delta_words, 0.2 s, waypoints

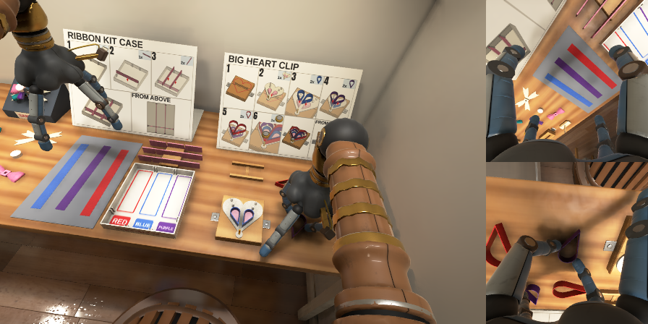R 199 548 302, 0 100 0, -68 0 73, 39, tips 0 -29 179, 143 0 160, 0 29 179, -145 0 158. L -404 410 498, 0 100 0, 98 0 -19, 195, tips 0 110 179, 110 0 179, 0 -110 179, -110 0 179. Camera 569, 6 74 67, 100 -8 0

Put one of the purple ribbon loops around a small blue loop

R right 0 close 19t500505500i503500497m500495499 L right 0 tipaway 0
